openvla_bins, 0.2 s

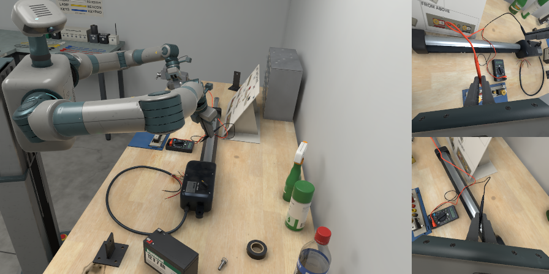R 16 -15 1334, 24 58 77, 74 40 -54, 8. L -122 -170 1590, 21 98 2, -7 4 -100, 8. Base. Camera 1721, 6 -86 -51

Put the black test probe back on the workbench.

148 134 116 115 104 121 0 128 128 128 128 128 128 0 128 128 128
